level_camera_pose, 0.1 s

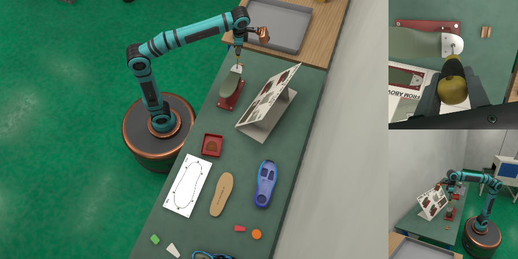R 129 1266 1077, 2 100 0, 16 -1 99, 31. Base. Camera 1588, -8 90 43, 100 9 0
R532817519502600500516499599031 B500500500

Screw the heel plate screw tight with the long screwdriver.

R532817519501600500566500575022
